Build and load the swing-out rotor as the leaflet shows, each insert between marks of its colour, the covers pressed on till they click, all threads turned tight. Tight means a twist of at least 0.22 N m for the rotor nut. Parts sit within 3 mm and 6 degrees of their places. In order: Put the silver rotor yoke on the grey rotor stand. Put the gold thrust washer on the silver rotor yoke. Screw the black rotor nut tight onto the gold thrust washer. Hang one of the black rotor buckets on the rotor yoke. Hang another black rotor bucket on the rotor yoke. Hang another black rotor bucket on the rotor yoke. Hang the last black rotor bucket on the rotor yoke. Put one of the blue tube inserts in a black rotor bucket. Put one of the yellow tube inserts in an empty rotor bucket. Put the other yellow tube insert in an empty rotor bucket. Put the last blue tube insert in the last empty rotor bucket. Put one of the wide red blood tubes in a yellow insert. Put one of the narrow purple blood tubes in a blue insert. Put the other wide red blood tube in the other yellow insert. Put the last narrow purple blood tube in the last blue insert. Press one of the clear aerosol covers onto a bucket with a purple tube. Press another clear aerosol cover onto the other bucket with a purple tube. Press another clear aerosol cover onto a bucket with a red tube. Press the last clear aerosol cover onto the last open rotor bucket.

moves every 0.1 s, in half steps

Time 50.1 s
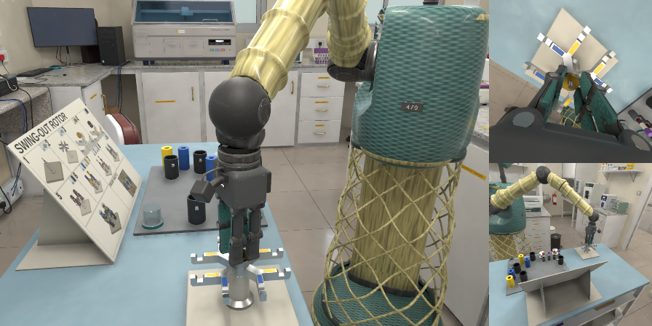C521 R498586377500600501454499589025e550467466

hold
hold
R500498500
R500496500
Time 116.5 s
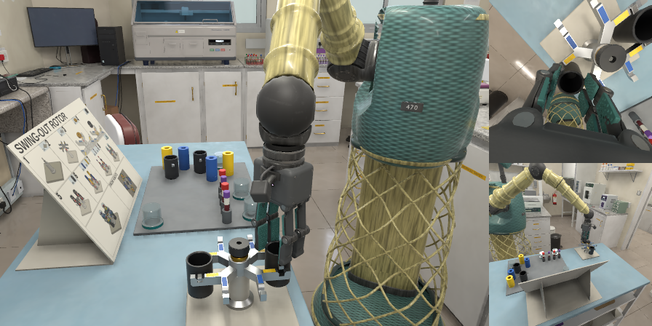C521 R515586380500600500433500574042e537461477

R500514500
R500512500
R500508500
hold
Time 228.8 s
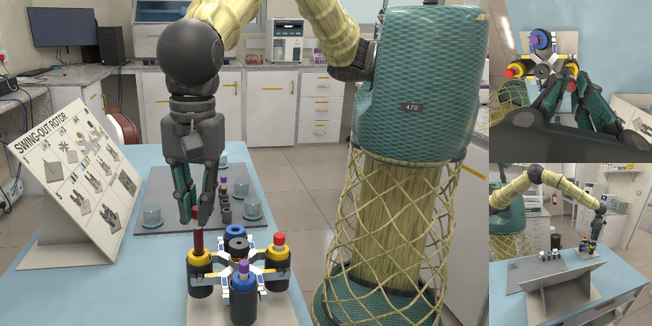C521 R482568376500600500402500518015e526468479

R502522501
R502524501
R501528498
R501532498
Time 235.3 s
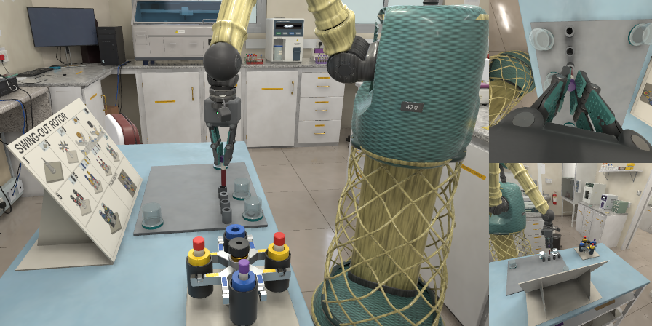C521 R487578466499600500402499518011e521428535

R508416435
R512434419
R512456404
R512474397
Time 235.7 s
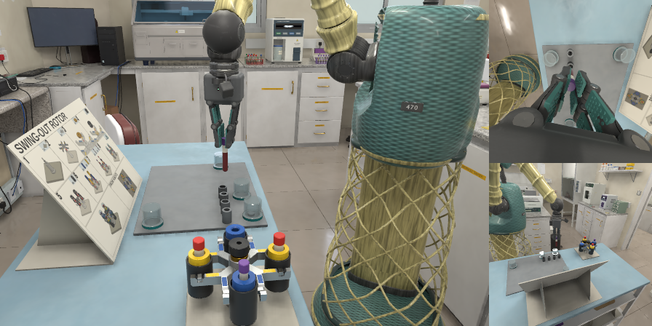C521 R490563450499600500402499518011e527426531

R512490392
R513498391
R516502390
R515502392
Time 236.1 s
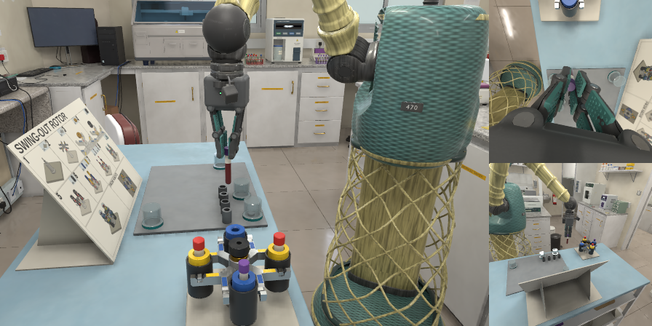C521 R492561427500600501402500518011e529432515

R515504392
R514506394
R512508400
R510510410
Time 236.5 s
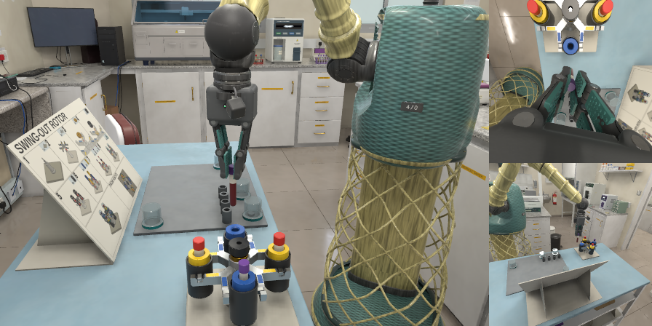C521 R496562404500600501402500518011e532442499

R508512435
R506510458
R502506482
R501502496
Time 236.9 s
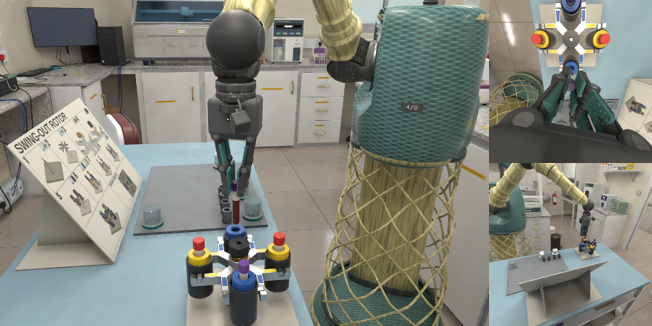C521 R497564394500600501402500518011e533447492

hold
hold
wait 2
R501498503
hold
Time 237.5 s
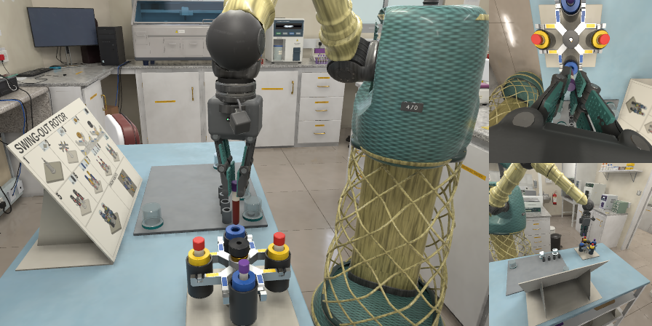C521 R497564394500600500402500518011e533447492

hold
R500500500
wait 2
R500506500
R499514502
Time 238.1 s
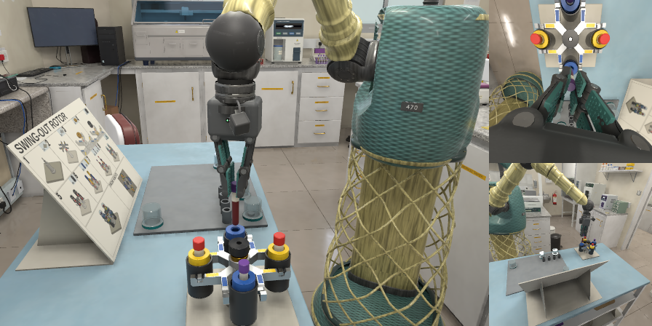C521 R497565394500600500402500518011e532447492

R499518502
R500518500
R500518500
R502522501e488512497
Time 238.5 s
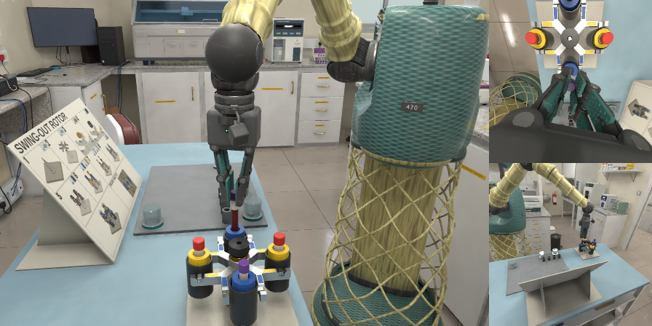C521 R496570394500600500402500518011e532449490

R502528501e489514495
R500532500
R501534498
R501532498
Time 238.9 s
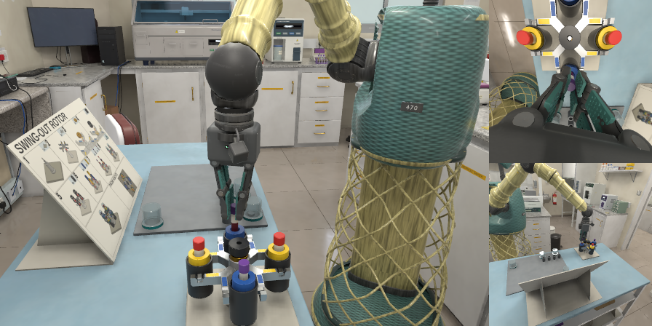C521 R496577394500600500402500518011e530452489

R503526499
R502522501
R502518501
R500514500
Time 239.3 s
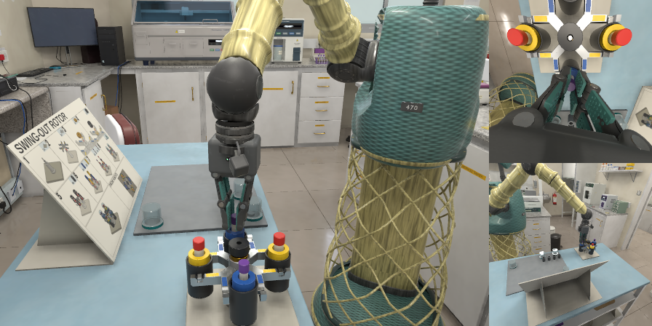C521 R496582394500600500402500518011e529455487

hold
hold
hold
R500500500500500500513
hold
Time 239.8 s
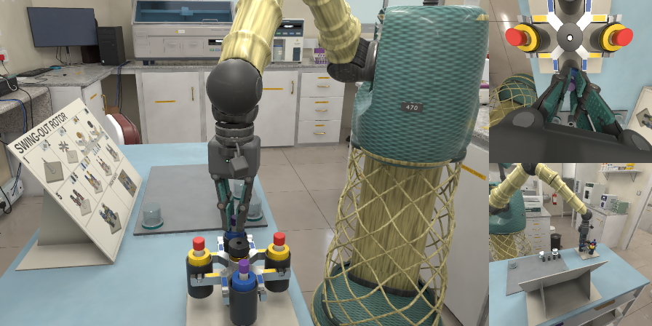C521 R496582394500600500402500518011e529455487

hold
hold
R502492501
R502478501
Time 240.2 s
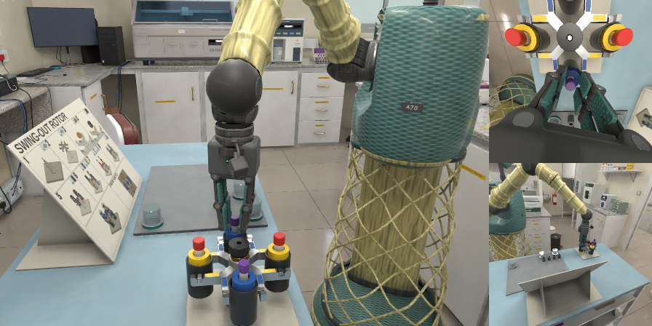C521 R496582394500600500402500518024e529455487

R503462509
R505450528500502500500
R509454554500504500539
R514468579500506500500
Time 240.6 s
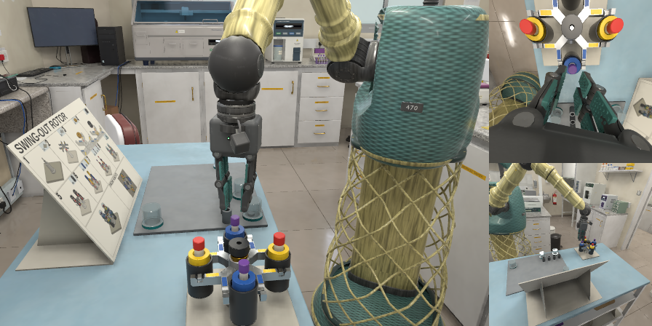C521 R497574398500600500402500519025e531447493

R518484594500506500500
R519492600500506500500
R518498602501508498500
R518504602503508499500
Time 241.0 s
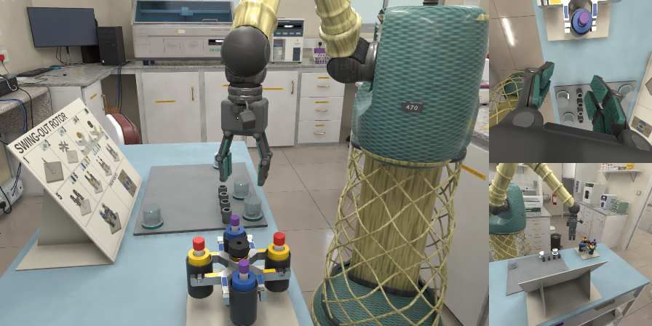C521 R501571421499600499403500524063e533435507

R517514600502506501500
R518528594500506500500
R517544589501506498500
R514558579503506499500
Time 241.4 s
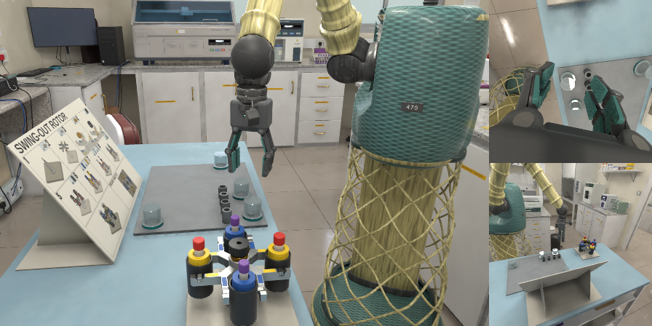C521 R504576442499600499404500529063e534429516

R511570563
R509574544500502500500
R507564526500502500500
R501546513
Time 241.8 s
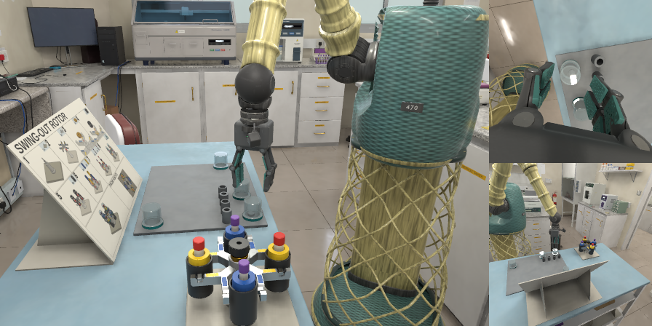C521 R506591452499600499405500531063e532433512

R501528506
hold
R502502501
hold
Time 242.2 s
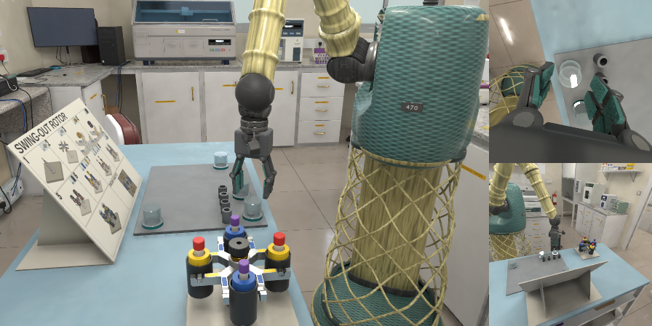C521 R506595453499600499405500531063e531435509

hold
R501514498
R501528498
R500538500
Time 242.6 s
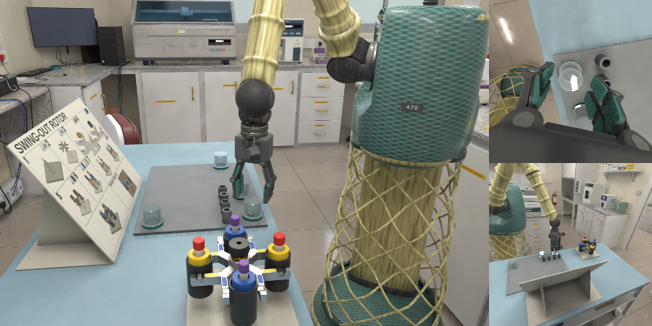C521 R506599452499600499405500531063e530437507

R500538500
R502530501
R502520501
R502510501
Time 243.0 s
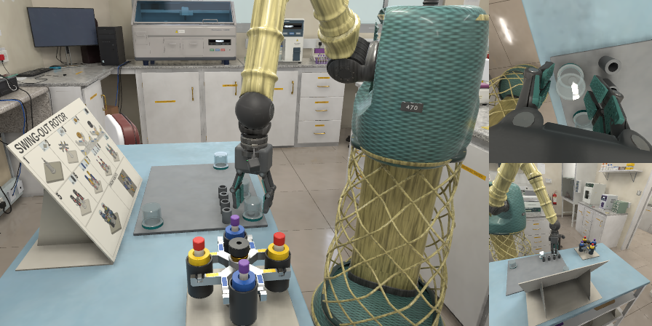C521 R506605453499600500405500531063e528441503

hold
hold
R500498500500500500460
R500500500500500500460
R500500500500502500460
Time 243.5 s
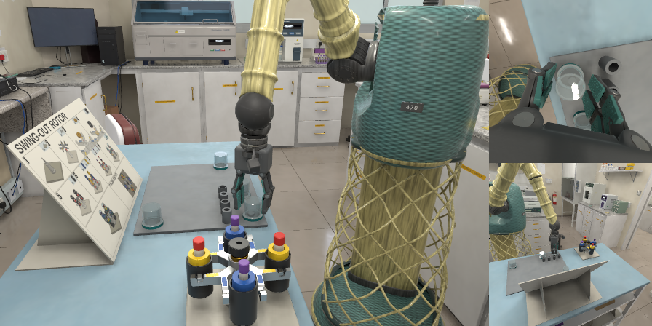C521 R506605453499600499405500531057e528441503

R500500500500502500460
R500500500500500500490
R503500499500500500490
R503500499500500500490
hold
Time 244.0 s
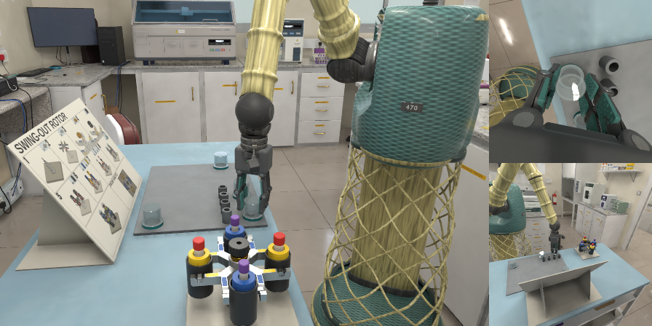C521 R506605453499600499405500532042e528441503

R500500500
hold
hold
hold
hold
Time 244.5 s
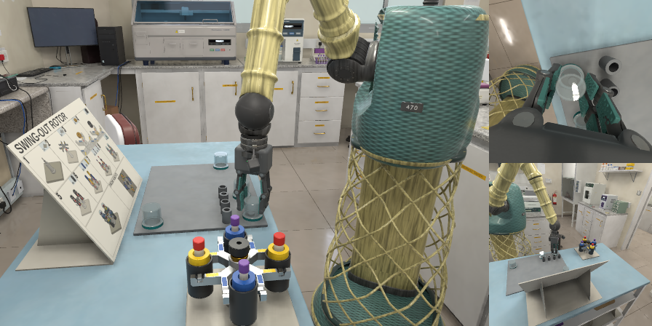C521 R506605453500600499405500532042e528441503

R500484500
R499464497
R500436493e508464542
R500416486e514456551
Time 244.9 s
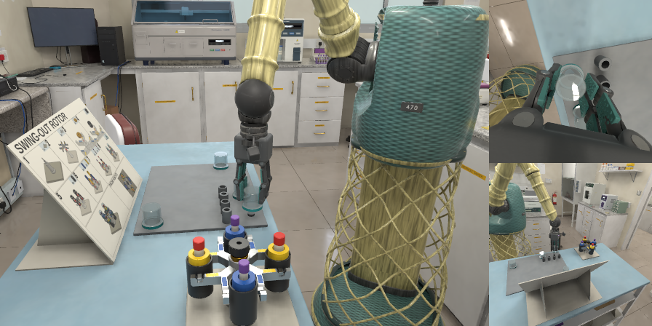C521 R506596452499600499405500532042e529437508

R496402473e521456548
R494400459e524464540
R490404443
R489416430
